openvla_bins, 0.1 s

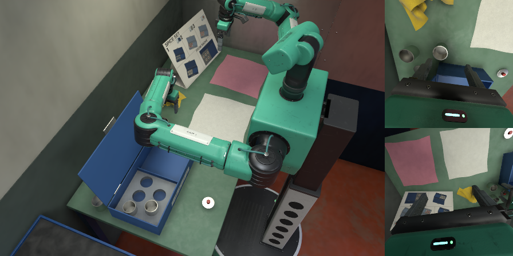R 151 -417 1462, 1 62 78, -38 73 -58, 110. L -122 -98 1509, 1 63 78, 93 29 -24, 80. Base. Camera 2135, -1 -62 -78

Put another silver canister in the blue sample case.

128 128 128 128 128 128 255 123 135 137 128 128 128 186 128 128 128
